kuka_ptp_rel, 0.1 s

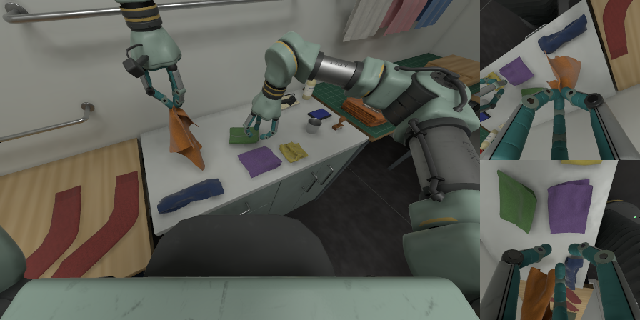R joints 94 27 -85 97 -118 103 43, 517 -59 599, 6 19 -98, -100 8 -5, 32, tips 0 -24 147, 21 12 147, -21 12 147. L joints 136 30 -121 96 159 -100 20, 472 167 744, 0 -2 -100, -45 89 -1, 0, tips 0 11 148, 6 -4 147, -5 -4 148. Torso joints 346. Base. Head 0 52. Camera 102 0 973, 62 0 -79, 0 -100 0

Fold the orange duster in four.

R: PTP_REL {A1 -0.83, A2 0.29, A3 1.75, A4 1.11, A5 0.20, A6 -0.95, A7 2.34}
R: GRIP(39.7)
L: PTP_REL {A1 -0.10, A2 0.09, A3 0.03, A4 -0.23, A5 -0.01, A6 -0.20, A7 2.05}
L: GRIP(16.5)
